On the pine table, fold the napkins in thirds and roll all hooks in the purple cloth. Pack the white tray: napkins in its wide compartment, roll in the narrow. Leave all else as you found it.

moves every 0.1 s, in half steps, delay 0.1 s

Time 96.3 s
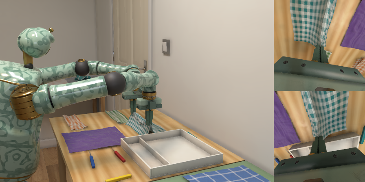C512 R514607580500600500593500536002e478547519 L493607630500600500407500464002e423548648

R485456494 L479458493
R480456490 L478456492
R476454488 L474454490501498502500
R471452489500498500500 L471450489
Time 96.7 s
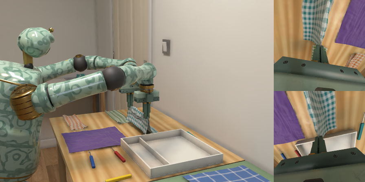C512 R510598579500600500593500536002e477540515 L489598628500600500407500463002e420541651

R469452489 L469452489500496500500
R469454489498498501500 L468454492
R471460489498496501500 L471460492
R474466490 L475464491500498500500
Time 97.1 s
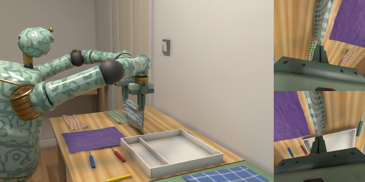C512 R504588577500600500592500538002e476534511 L482588627501600500408500462002e416535654

R481474492 L481474492
R488482494 L488484497
R493492498 L494492499
hold
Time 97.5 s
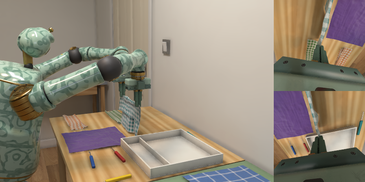C512 R501584576500600500592500539002e475532509 L480584625501600500408500461002e414533655

hold
hold
R503502500 L502502503
R508504504 L508506504
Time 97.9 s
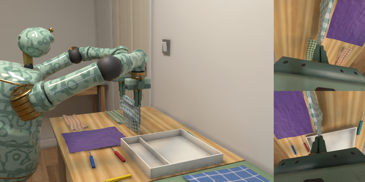C512 R501585576500600500592500539002e475532509 L480584626501600500408500461002e414533655

R515510506 L515510506
R521514507 L519512508
R523514510 L521514511
R523514510 L523516510
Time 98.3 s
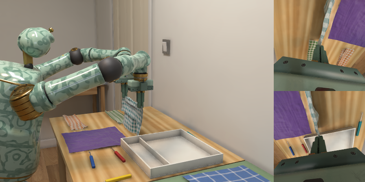C512 R506587577500600500592501539002e475534513 L484587627500600500408500461002e416535653

R522516508 L520516510
R521516507 L519516508
R519516508502498499500 L519516508
R519516508 L520516510
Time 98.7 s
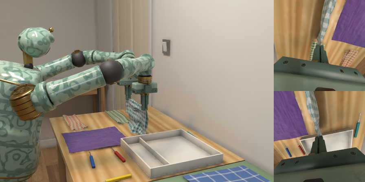C512 R510591579500600500592500539002e475537517 L489591629500600500408500461002e419538650

R519516508500500497500 L520516510502498499500
R520516510 L520516510
R520518510500500497500 L519518508502500496500
R519520508502500496500 L519520508
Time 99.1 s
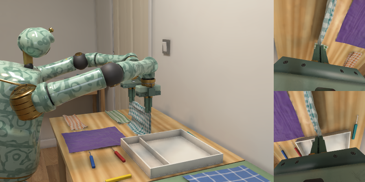C512 R515595581501600500592499539002e475540521 L493594631501600500408501460002e422541647

R519520508 L520520510502500496500
R522520508502500496500 L522520508502500496500
R522522508 L520522510502500496500
R520522510502500496500 L520522510502500496500
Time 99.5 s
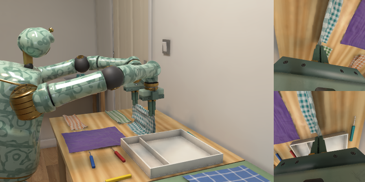C512 R519599583503600501592497539002e475544524 L498599633504600501408504461002e425545644

R520524510502500496500 L522522508502500496500
R522522508502500496500 L522524508502500496500
R522524508501500494500 L522524508504500495500
R520524510502500493500 L520524510
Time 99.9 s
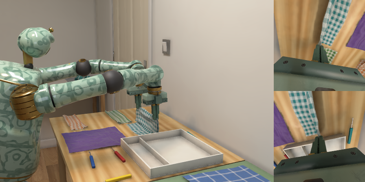C512 R524605585506600502592494539002e475548529 L503605635506600503408507461002e427550640

R512516506 L512512506502500496500
hold
hold
hold
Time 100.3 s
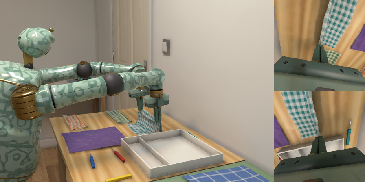C512 R526607586508600503592491539002e475550530 L504606636508600503408509461002e428551639

hold
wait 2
L500498500
hold
hold
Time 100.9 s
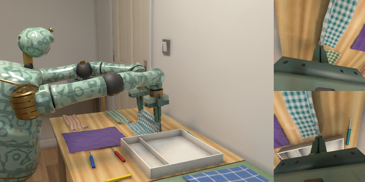C512 R526607586508600503592492539002e475550530 L505606636508600503409509461002e428551639

hold
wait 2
R495498496502500496500 L494502499502500496500
R488500494504500489500 L488502497504500489500
R485498494506500485500 L484502495506500488500
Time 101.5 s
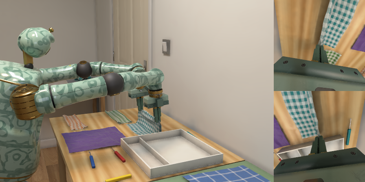C512 R525607586511599504591488539002e476549525 L504607636511599505409512461002e426550643

R482498493507500487500 L482502493505500486500
R484502492507500487500 L484504492506500485500
R482504493508500484500 L483506491508500484500
R481504492507500482500 L481506492507500482500
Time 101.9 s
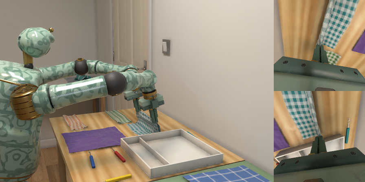C512 R522608584523597509589476538002e479547515 L501608634522597510411524462002e421548653

R480506490507500482500 L479506493507500482500
R480508490509500483500 L479508493508500481500
R481510492509500483500 L481510492508500481500
R481510492508500481500 L483510491508500481500
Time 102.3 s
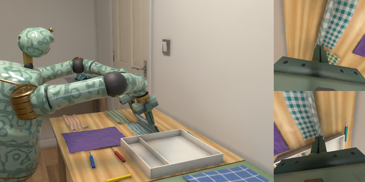C512 R518610583535592515585462536002e480546506 L497610633535592515415539464002e415547660

R482512493508500481500 L484512492508500481500
R485512494508500481500 L485514494507500482500
R486514495508500484500 L485514494507500482500
R486516495508500484500 L486516495508500484500
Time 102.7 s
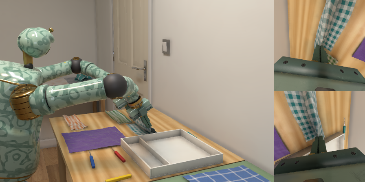C512 R515613581547586520579449534002e480547502 L494613631548586520421552466002e412548663

R488518494507500482500 L488518494508500484500
R488520494508498481500 L489520496508500484500
R489520496509498483500 L488520497508500481500
R489522496508500484500 L489520496508500481500
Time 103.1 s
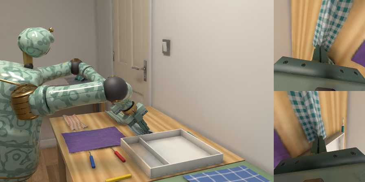C512 R513617580558577525571437531002e480550499 L491617631558578525429563469002e412551665

R489520496506500485500 L491520495506500485500
R493512498504500489500 L495514496503500490500
L497504500502500496500
hold
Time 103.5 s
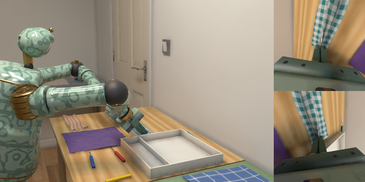C512 R512620580564572527566431528002e481552499 L490621630564572527434569471002e412553665

L499498498
hold
hold
hold
R497500500500500500510 L499498498500500500507
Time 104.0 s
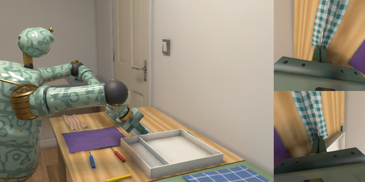C512 R512620580564572527566431529002e481552499 L490621630564572527434569471002e412553665

R497498500500500500514 L497498500500500500514
hold
R496496498498500501506 L497496500498500501506
R495496496500500503500 L496494498500500503500
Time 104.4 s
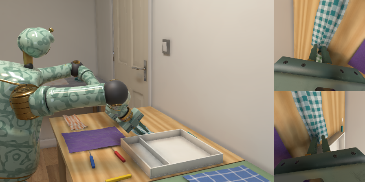C512 R511620580563573527567431529022e481552499 L490620630563573527433569471022e412553665

R495494496500500503505 L495494496500500503505
R492492496500500503500 L492494496500500503500
R489490496498500504504 L489490496498500504504
R485486494496500505500 L484486495496500505500
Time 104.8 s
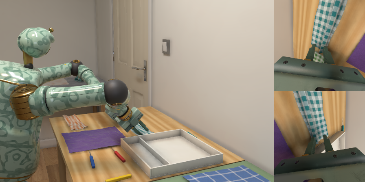C512 R510619579562574526568433529031e481551498 L488619629562574526432567471031e411552666

R481482492496500508504 L481484492496500508504
R480480490496500508500 L480480490497500510500
R480478490495500509500 L480478490496500511500
R483480491496500511500 L481478492496498511500
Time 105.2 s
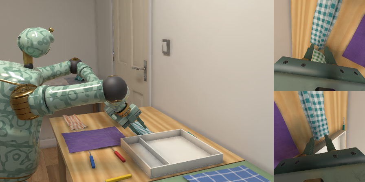C512 R506615577557579524572438531035e480547497 L484615627557579524427561469035e410548666

R485480494494500512500 L484480495496500511500
R489480496494500512500 L488482494494500512500
R490480497493500513500 L490480497493500513500
R492480496494502515500 L493480498494500515500
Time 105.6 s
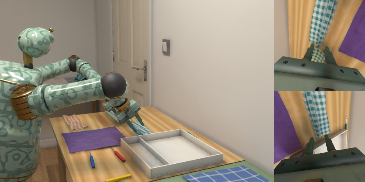C512 R503611576549585521577447534035e479544496 L482611626549584521423554466035e409545667

R492480496493500518500 L492480496493500518500
R494482495492500519500 L494480495492500519500
R495480496490500520500 L494480495492500519500
R494480499490500520500 L494480499492500522500
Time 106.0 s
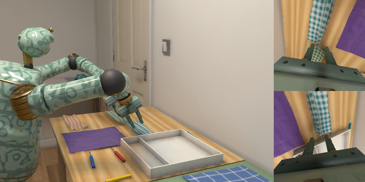C512 R502607576537592516584460536035e479541497 L480607626537591516416541464035e409542665

R496480498489500521500 L494480499490500523500
R498480497490500523500 L496480498490500523500
R497480500490500523500 L497480500490500523500
R499488498494500515500 L499486498494500515500
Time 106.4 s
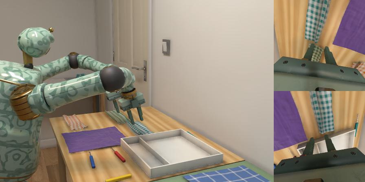C512 R501603575521597509589477539035e478539500 L480603626521597509411523462035e411541663

R499494498
hold
hold
hold
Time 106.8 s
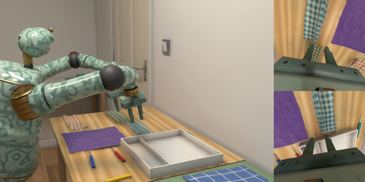C512 R501602575519598508590479539035e478539501 L480603625519598508410521461035e411540662

R500500497500502500500
R499500493 B500500502
R500500490500502500500 B500500505
R500498487500502500500 B501500507
R501498484500504500500 B501499508
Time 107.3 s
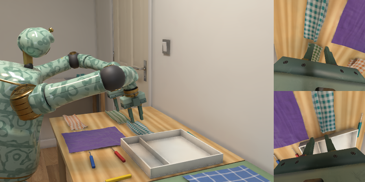C512 R501602575519598508590480539035e479539501 L479603627519598508411521460035e410540663

R501498479500504500500 B501499509
R502498473500504500500 B501499511
R502498473500506500500 B501499513
R502500470500506500500 B501499514
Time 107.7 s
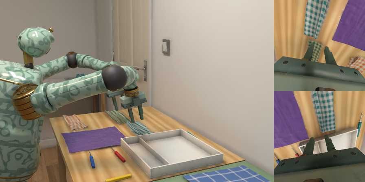C512 R501602575519598508590480538035e480539500 L477603631519598509412521457035e406540665

R504498466499506498500 B501499515
R503498462499508498500 B501499517
R502498460500508500500 B501499519
R504498459500508500500 B501499520
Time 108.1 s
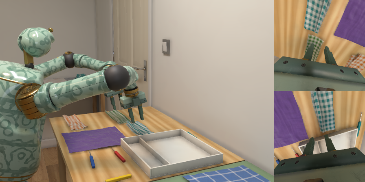C512 R501602575519598508590479538035e483539499 L473603637518598510414521453035e401540667

R504498456500508500500 B502499520
R503500455498508501500 B502499521
R504500454498510501500 B502499522
R505498451500510500500 B502498524
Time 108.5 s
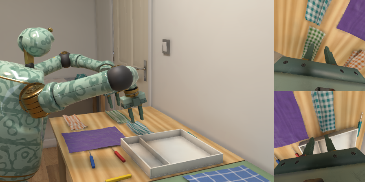C512 R501603575519598508590480538035e486539499 L468603644518598511417521448035e394540670

R504496449500510500500 B502498524
R505498448500510500500 B501498524
R505498448499510498500 B501499524
R504498446499510498500e490498455 B502499525
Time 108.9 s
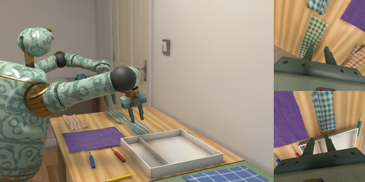C512 R501602574519598508590479538035e488540498 L461603652517598512421521442035e386540672

R504498446500510500500e487500454 B502499525
R505500448500510500500 B502498525
R505500448498510501500 B502498525
R505498448498510501500 B502498525
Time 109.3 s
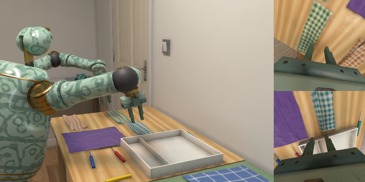C512 R501602574519598508590479538035e491541498 L454603660516598513426521436035e377540674

R504498449500510500500 B502499524
R504496449499510498500 B502499523
R505498451499510498500 B502499523
R504500454500510500500 B502498522
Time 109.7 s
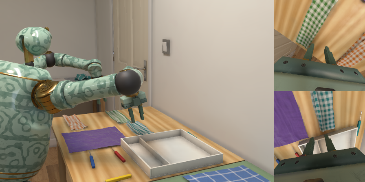C512 R501602574519598508590479538035e492543498 L446603666515598514430521431035e369540676

R504498456500510500500 B501498521
R504498456500508500500 B501499520
R504498459499508498500 B501499519
R503500462497508500500 B502499518
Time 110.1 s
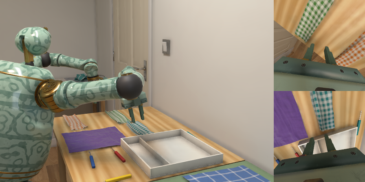C512 R501602573519598508590479537035e494547497 L439603672514598515435521427035e361540676

R503498465498506501500 B502499517
R503498468500506500500 B501499515
R502498470500506500500 B501499514
R502498473500506500500 B501499513
